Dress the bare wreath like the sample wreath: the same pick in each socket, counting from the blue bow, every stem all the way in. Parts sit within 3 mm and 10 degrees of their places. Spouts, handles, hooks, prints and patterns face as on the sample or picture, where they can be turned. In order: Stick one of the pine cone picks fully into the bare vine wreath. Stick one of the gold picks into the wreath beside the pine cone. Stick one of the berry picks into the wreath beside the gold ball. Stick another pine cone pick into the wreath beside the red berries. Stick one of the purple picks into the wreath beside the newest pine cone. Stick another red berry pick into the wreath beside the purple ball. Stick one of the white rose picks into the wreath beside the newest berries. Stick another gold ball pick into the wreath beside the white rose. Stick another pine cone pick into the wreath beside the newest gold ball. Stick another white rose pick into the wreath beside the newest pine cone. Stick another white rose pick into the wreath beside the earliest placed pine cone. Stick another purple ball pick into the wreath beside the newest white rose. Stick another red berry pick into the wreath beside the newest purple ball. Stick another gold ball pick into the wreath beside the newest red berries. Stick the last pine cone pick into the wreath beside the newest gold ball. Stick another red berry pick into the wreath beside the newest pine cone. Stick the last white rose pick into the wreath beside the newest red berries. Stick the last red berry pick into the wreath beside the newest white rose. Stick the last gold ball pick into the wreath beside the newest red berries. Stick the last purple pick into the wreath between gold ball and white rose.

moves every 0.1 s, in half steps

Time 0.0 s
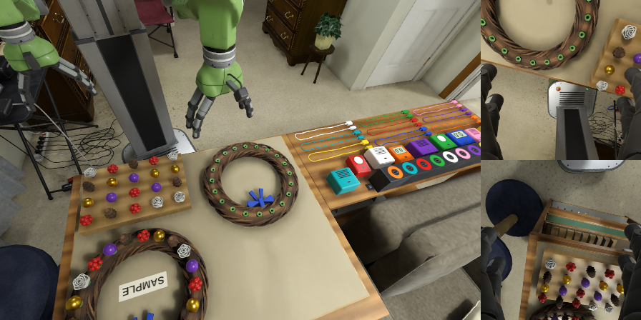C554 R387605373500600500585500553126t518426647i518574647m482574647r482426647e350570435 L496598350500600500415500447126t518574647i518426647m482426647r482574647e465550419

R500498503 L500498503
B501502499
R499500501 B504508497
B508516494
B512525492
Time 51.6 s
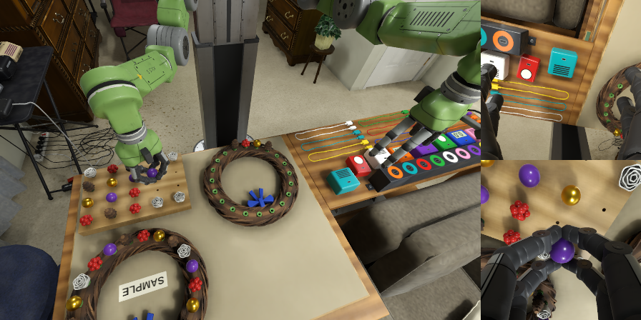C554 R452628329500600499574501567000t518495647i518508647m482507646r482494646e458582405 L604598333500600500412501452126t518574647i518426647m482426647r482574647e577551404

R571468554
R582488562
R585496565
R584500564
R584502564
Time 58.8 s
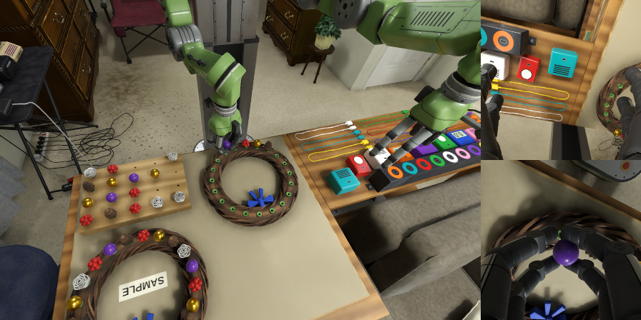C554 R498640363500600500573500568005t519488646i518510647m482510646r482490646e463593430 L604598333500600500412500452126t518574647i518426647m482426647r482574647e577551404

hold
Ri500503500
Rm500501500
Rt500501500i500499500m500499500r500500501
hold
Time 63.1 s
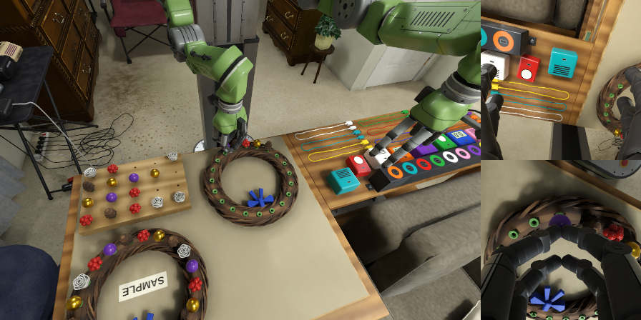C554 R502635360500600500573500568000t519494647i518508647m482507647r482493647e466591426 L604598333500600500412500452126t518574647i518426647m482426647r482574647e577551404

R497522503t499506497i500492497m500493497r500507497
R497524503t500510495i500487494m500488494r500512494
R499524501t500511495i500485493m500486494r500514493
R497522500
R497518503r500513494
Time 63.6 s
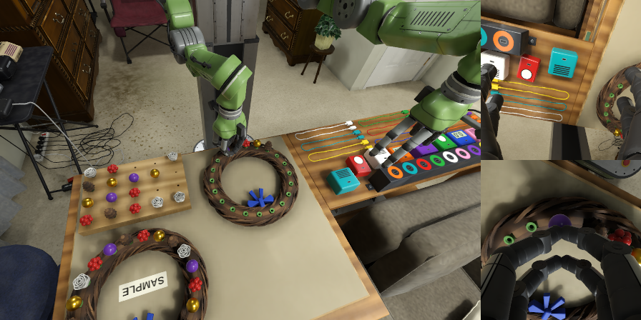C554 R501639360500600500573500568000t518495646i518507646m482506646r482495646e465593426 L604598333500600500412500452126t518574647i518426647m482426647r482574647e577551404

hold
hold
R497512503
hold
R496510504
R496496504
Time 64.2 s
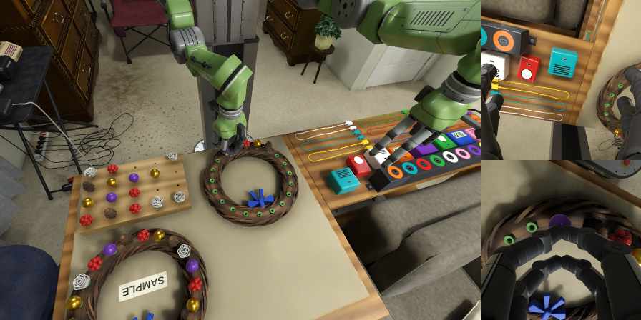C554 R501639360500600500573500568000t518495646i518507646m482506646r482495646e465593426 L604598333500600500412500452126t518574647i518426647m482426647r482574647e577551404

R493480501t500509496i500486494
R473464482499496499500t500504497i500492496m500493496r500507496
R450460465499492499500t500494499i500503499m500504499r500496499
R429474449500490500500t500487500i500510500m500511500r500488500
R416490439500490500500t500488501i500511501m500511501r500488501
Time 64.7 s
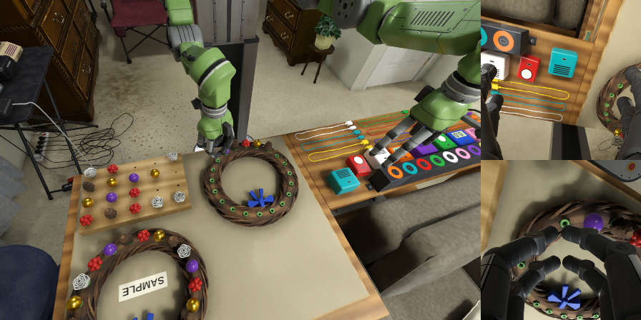C554 R490633352501600500569499572007t518487646i518511646m482511645r482489645e465590423 L604598333500600500412500452126t518574647i518426647m482426647r482574647e577551404

R411498431500490500500
R411498431499490501500
R412498432499490501500i500502500
R411498434499490501500m500501500
R411498434499488501500
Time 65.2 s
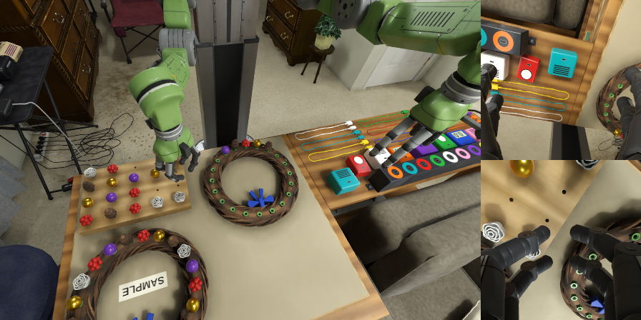C554 R467632333501600501562499578019t518482647i518518647m482517646r482482647e462587410 L604598333500600500412500452126t518574647i518426647m482426647r482574647e577551404

R412498432499488501500
R414498434499490501500
R414500434497490503500
R416508434497490503500
R424516441499490501500
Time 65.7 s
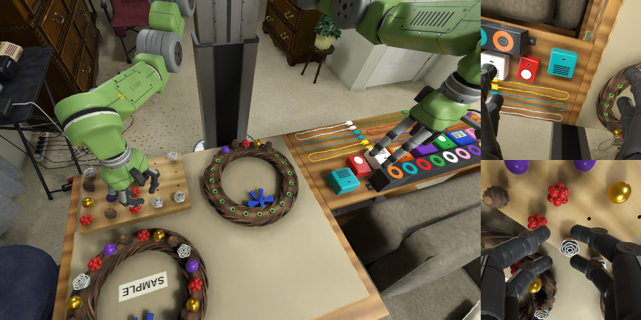C554 R444634315500600501554499584019t518482647i518518647m482518646r482482647e455581392 L604598333500600500412500452126t518574647i518426647m482426647r482574647e577551404

R450526462497490500500
R479534484497490500500
R497524497
hold
R504498504499498501500
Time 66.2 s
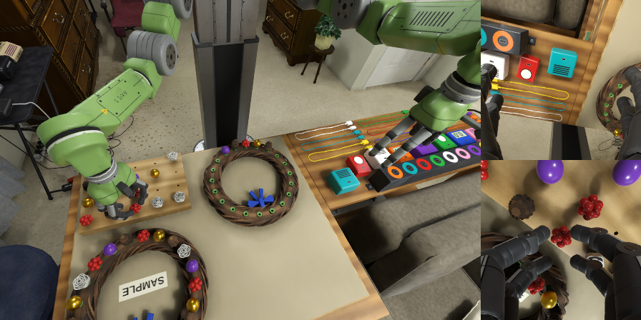C554 R439639311501600500550499587019t518482647i518518647m482518646r482482647e452580387 L604598333500600500412501452126t518574647i518426647m482426647r482574647e577551404

hold
hold
hold
hold
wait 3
R503512503
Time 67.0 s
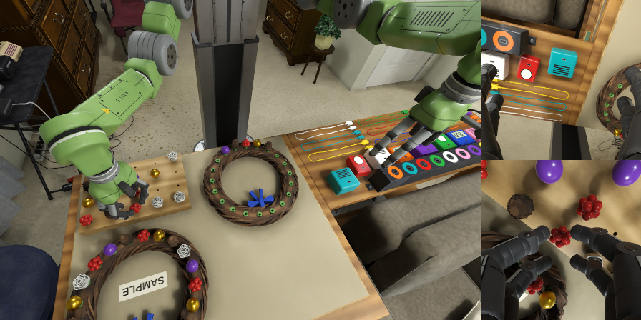C554 R439640311500600500549500587019t518482647i518518647m482518646r482482647e452580388 L604598333500600500412501452126t518574647i518426647m482426647r482574647e577551404

R501526501
R500530503
R500524503t500503500i500497500m500498500r500503500
R500516503t500505500i500495500m500495500r500505500
R500506503t500505500
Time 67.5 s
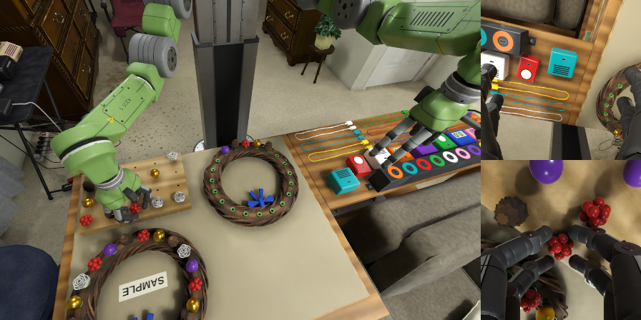C554 R439646311500600501549499587013t518485647i518515647m482515646r482485647e452581387 L604598333500600500412501452126t518574647i518426647m482426647r482574647e577551404

R500500503t500505500i500495500m500495500r500505500
Rt500505500i500495500m500495500r500505500
Rt500505500i500495500m500495500r500505500
R501498501t500500499i500494500m500501500r500506500
Rt500503498i500496498m500496498r500504498
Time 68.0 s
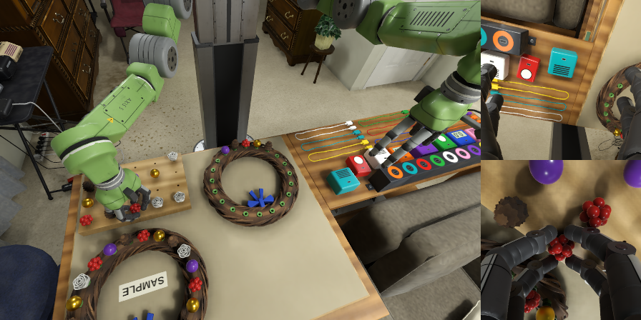C554 R439646311500600500549500587006t518489647i518511648m482513647r482489648e452581388 L604598333500600500412501452126t518574647i518426647m482426647r482574647e577551404

Rt500505497i500493496m500492496r500507496
Rt500506498
R500496503i500494497
R500482503
R500464503m500494499
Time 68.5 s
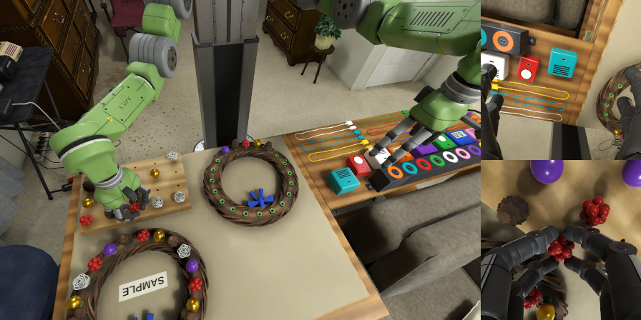C554 R439644311500600500549500587003t519491646i518510646m482511646r482490646e452581388 L604598333500600500412501452126t518574647i518426647m482426647r482574647e577551404

R500446503
R503430506
R516416516
R534416531
R559442551
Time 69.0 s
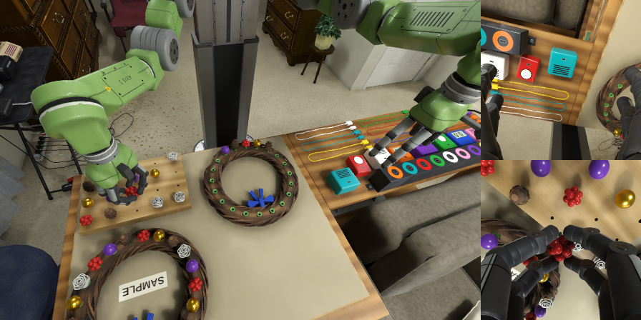C554 R444625315500600499549501587003t519491646i518510646m482510647r482490646e453578390 L604598333501600500412501452126t518574647i518426647m482426647r482574647e577551404

R579474568
R589494575
R591498576
R589500578
R589502578
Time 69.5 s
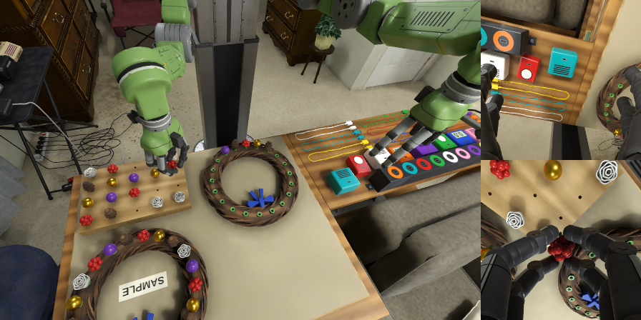C554 R467623334500600499549501587003t519491646i518510646m482510647r482490646e461582407 L604598333500600500412501452126t518574647i518426647m482426647r482574647e577551404

R591502576
R591502576
R588502576e510500552 Le500502497
R581504572
R562512554
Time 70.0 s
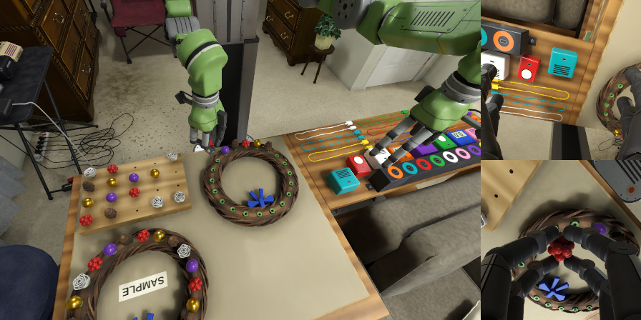C554 R489624353499600499549501587003t519491646i518510646m482510647r482490646e465584422 L604598333500600500412500452126t518574647i518426647m482426647r482574647e577551404

R538522535
R517516517m500494497r500506498
hold
hold
hold
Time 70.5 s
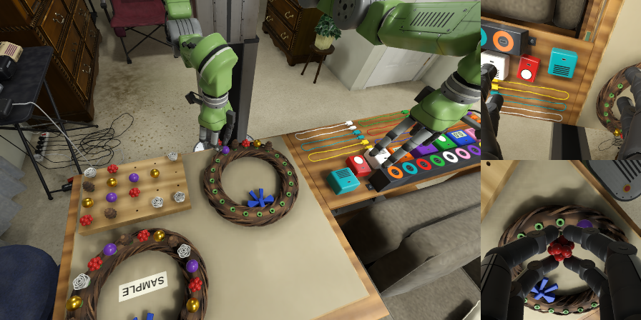C554 R493627356500600500549500587003t519491646i518510646m482510646r482490646e465586424 L604598333500600500412501452126t518574647i518426647m482426647r482574647e577551404

hold
hold
R500516500500498500500
R500534500500494500500
R500544500499494499500e499528501
R499544501499494499500e499526504
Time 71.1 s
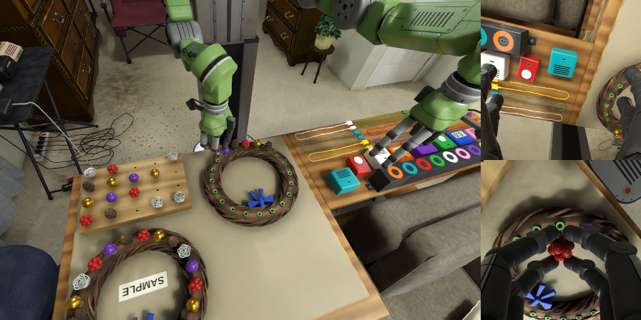C554 R493633355500600500546500589003t519491646i518510646m482510646r482490646e465589425 L604598333500600500412500452126t518574647i518426647m482426647r482574647e577551404

R499536504e500520503 Le501500496
R500524503
R500516503
R499512501
R500508503t500501499i500497498m500497498r500503498
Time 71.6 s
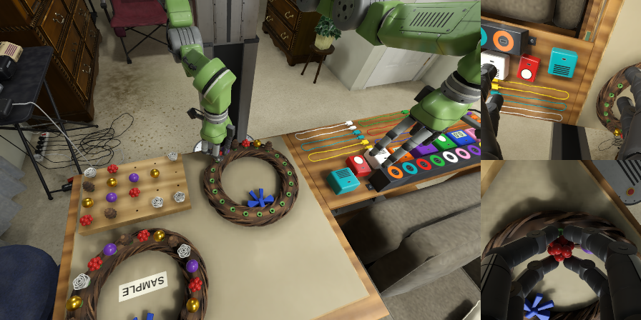C554 R493639356500600500545500589003t519491646i518510646m482510646r482490646e464592426 L604598333500600500412500452126t518574647i518426647m482426647r482574647e577551404

R499506501t500496500i500502500m500503500r500498500
Rt500493501i500506501m500506501r500494501
Rt499493501i500506501m500506501r500494501
Rt499495501i500506501m500506501r500494501
Rt500498500m500503500r500497500
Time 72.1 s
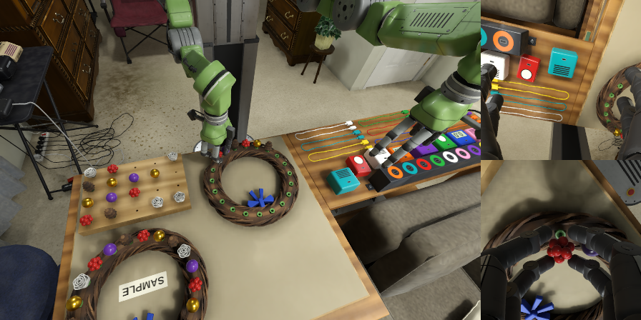C554 R493640355500600500545500589016t518483647i518516647m482516647r482484647e464593426 L604598333500600500412500452126t518574647i518426647m482426647r482574647e577551404

Ri500501500m500501500r500499500
hold
R500498503
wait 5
R497500503
hold
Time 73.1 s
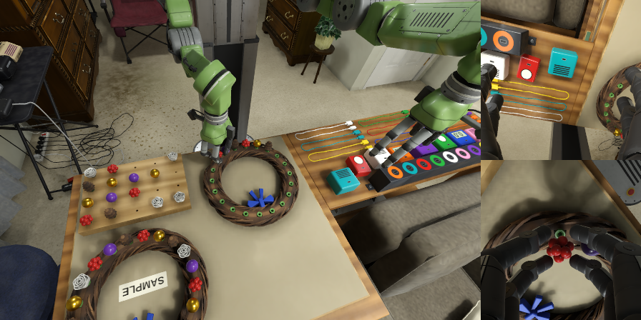C554 R493640356500600500545500589018t519483647i518517647m482517647r482483647e464593426 L604598333500600500412500452126t518574647i518426647m482426647r482574647e577552404

hold
hold
R499474501
R500450500t500503500i500497500m500497500r500504500
R508456497t500505500i500495500m500495500r500506500
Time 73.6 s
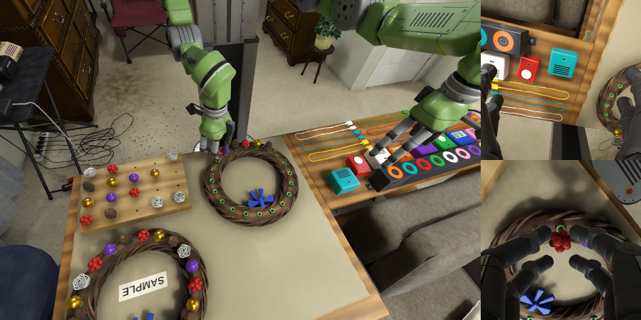C554 R493634355501600500545500589015t519484647i518516647m482516647r482484647e464591425 L604598333500600500412500452126t518574647i518426647m482426647r482574647e577551404

R517478494i500495500m500495500
R520492491t500505500i500495500m500495500r500506500
R516498493t500505500i500495500m500495500r500506500
R508502497t500505500i500495500m500495500r500506500
R501506501t500505500i500495500m500495500r500506500
